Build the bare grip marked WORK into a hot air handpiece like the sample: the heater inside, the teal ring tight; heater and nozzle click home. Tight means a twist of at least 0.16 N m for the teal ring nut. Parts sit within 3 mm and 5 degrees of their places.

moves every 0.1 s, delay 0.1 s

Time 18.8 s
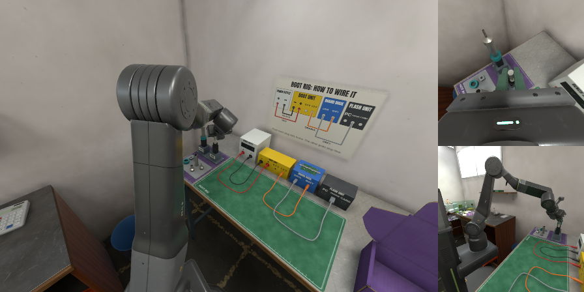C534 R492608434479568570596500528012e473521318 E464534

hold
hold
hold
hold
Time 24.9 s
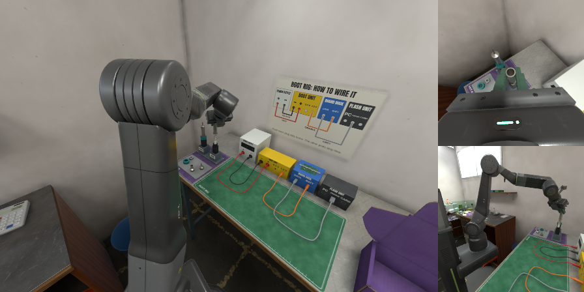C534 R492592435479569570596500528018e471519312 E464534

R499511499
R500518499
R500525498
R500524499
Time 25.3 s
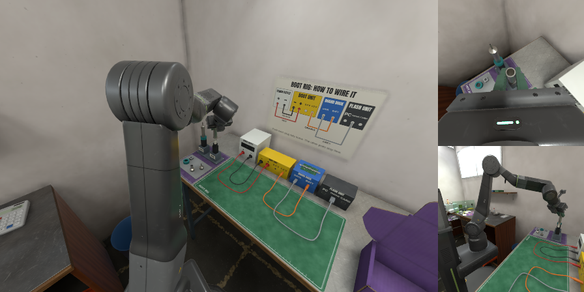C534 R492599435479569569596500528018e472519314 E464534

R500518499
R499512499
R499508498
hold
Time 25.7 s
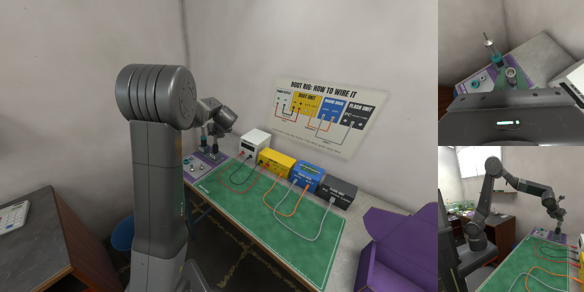C534 R492606435479569570596500528018e472521317 E464534

R500500499
hold
hold
R500500499500500500521
hold
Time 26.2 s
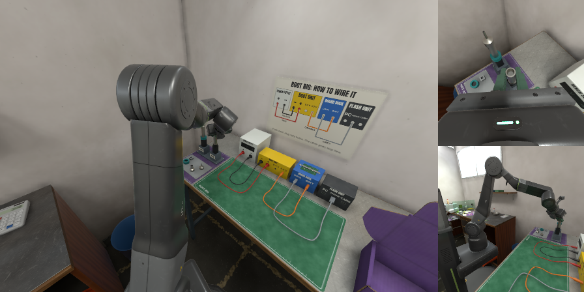C534 R492607435479569570596500528018e473521318 E464534

hold
R499500499
hold
hold
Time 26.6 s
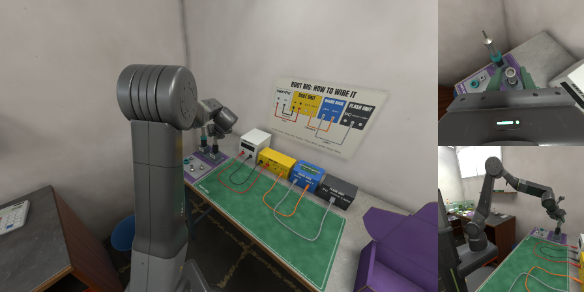C534 R492607435479569570596500528039e473521318 E464534

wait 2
R502490490
R504482481500500499515
R500480477500497498500
R494485478498492496500
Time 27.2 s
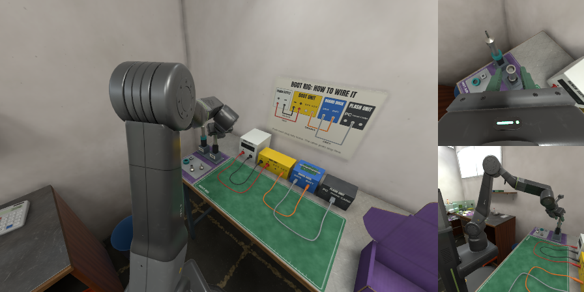C534 R493603431480569570596500528039e472519313 E464534

R488491481497488494500
R482498485496486492500
R476507490496485492500
R472515494495485492500
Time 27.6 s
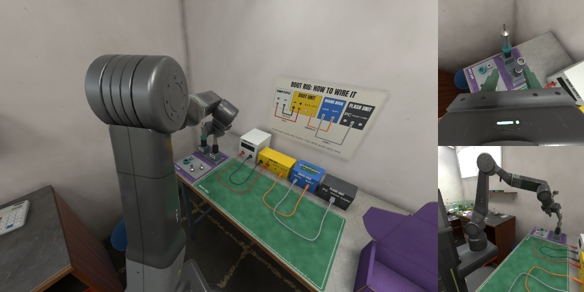C534 R488599423475573563590493544054e470517307 E464534

R477516497495484492500
R484511498496484492500
R489509498496485492500
R489509498496485492500
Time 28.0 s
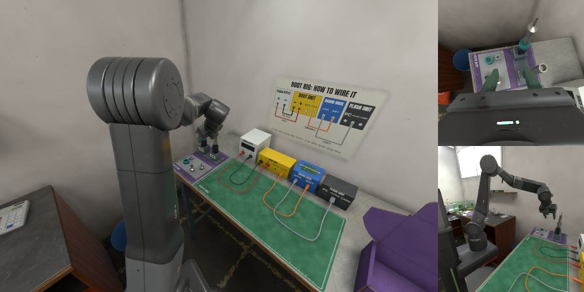C534 R479606421471581551576486564054e468518311 E464534

R488510499496485492500
R488510499496484492500
R487511499496484492500
R487512499496485492500
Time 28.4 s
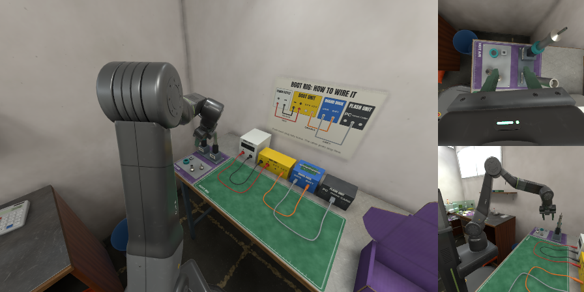C534 R474610421471587539556483581054e467520316 E464534

R487512499496485492500
R487513500496485492500
R486514500496485492500
R486514500496485492500
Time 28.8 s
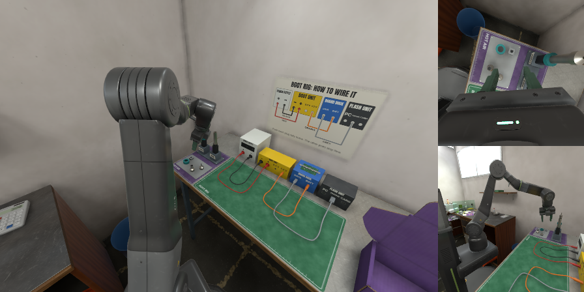C534 R468616421474593527534483593054e464523323 E464534

R486514500496485492500
R486514501496485492500
R486514501496485492500
R486514501496485492500
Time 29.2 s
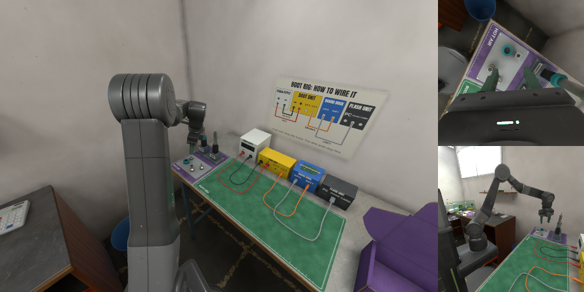C534 R461624422482597514506487599054e459528331 E464534

R486514501496485491500
R486515501496485492500
R487514501496485492500
R488512501497486493500
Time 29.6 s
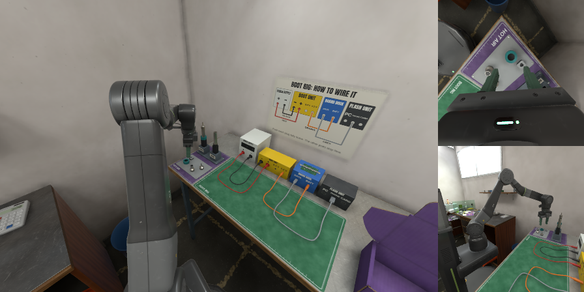C534 R456629423491599506485493599054e455531336 E464534

R490509500497489494500
R493506500498492496500
hold
hold
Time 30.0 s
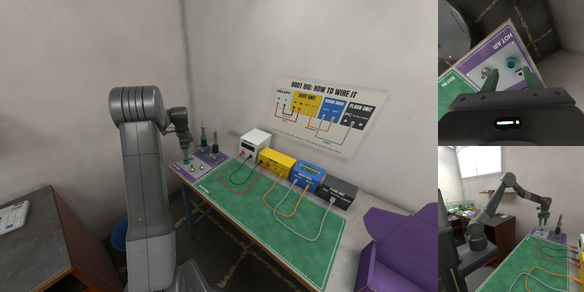C534 R452634424500600500467500594054e451535340 E464534

R500499498
hold
R500501499
R500508499
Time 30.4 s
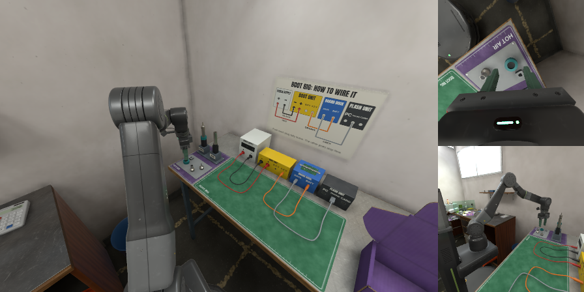C534 R452634424500600500467500594054e451535340 E464534

R500517499
R499520499
R499519499
R500514499
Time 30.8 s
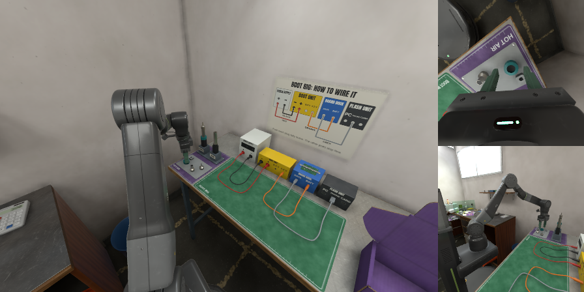C534 R452641424500600500467500595054e450537343 E464534

R500510499
hold
hold
R500499499
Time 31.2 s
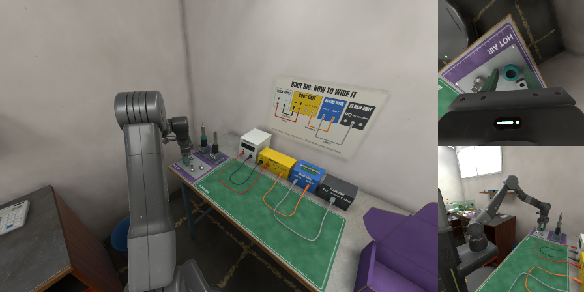C534 R452646424500600500467500595054e450539345 E464534

hold
R500499499500500499494
hold
hold
R500499498500500500494
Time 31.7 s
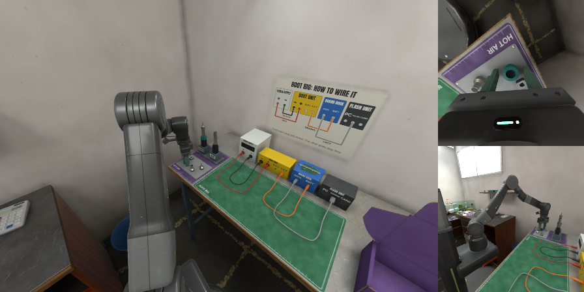C534 R452646424500600500467500594051e450539345 E464534

hold
R500499499500500500494
hold
R500499499500500500494
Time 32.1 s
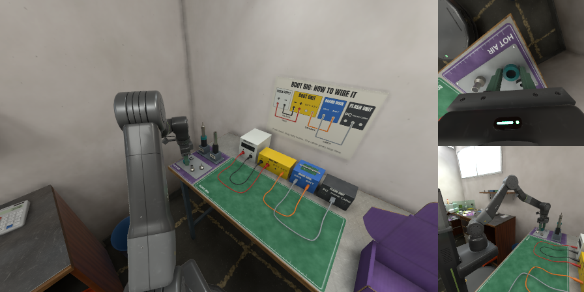C534 R452646424500600500467500594039e450539345 E464534

hold
R500499499501500500494
hold
hold
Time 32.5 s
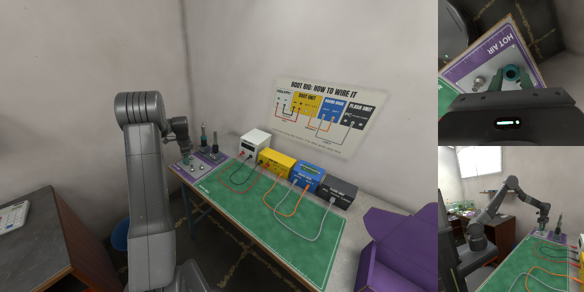C534 R452646424500600500467500594034e450539345 E464534

R499498499
R500489499
R503479500500498500500
R511470502500493500500
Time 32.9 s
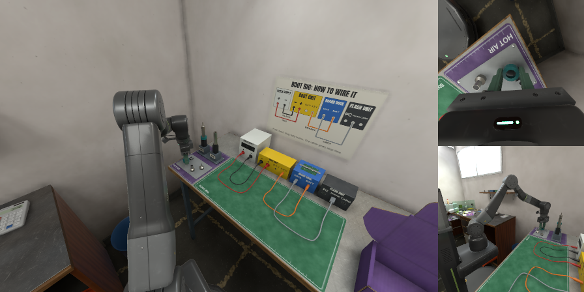C534 R452643424500600500467500594034e450538344 E464534

R518465505500487500500
R523460507500484500500
R524459508500483500500
R525459508500483500500
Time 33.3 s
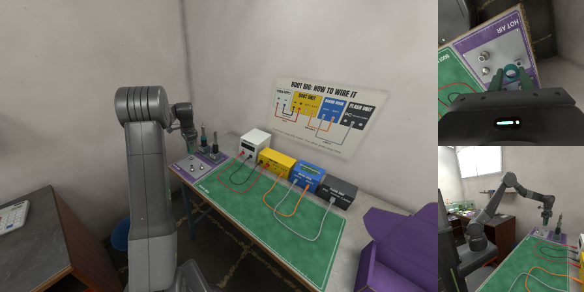C534 R460627427500600500449500586034e454535341 E464534

R524460508500483500500
R524462507500483500500
R523465507500483500500
R522470507500483500500
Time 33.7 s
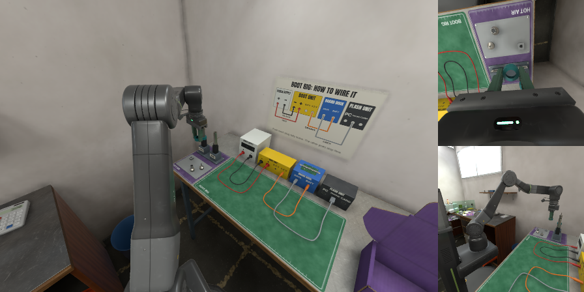C534 R472608431500600500426499567034e460534340 E464534

R522474507500483499500
R525476507500485499500
R527479508500487500500
R525488508500490500500
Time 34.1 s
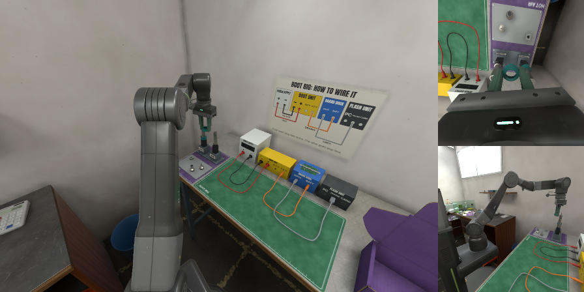C534 R482599434500600500413500550034e463536343 E464534

R519497506500493500500
R509500502500496500500
hold
hold
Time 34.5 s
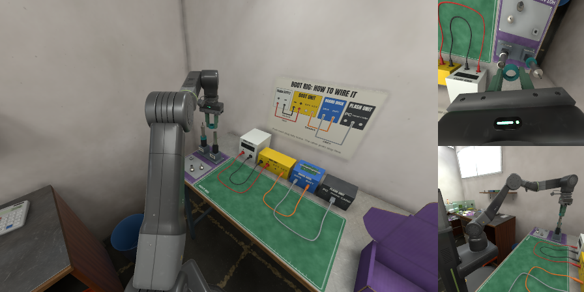C534 R488597437500600500409500542034e467540346 E464534

R500499499
hold
R501499498
R505500492
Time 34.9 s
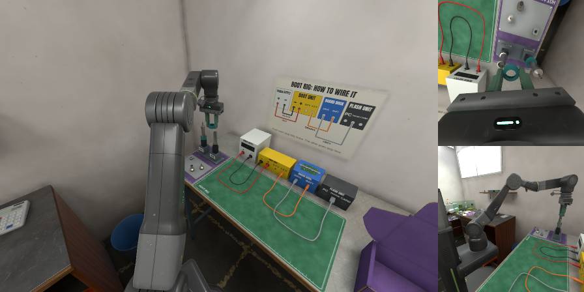C534 R488597437500600500409500542034e467540347 E464534

R510502487
R510504488
R506507492
R503508495
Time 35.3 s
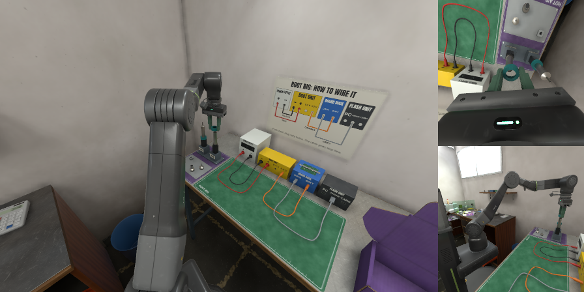C534 R492600433500600500409500542034e468537343 E464534

R501508497
R501508498
R500508499500499500500
R500506499500492500500
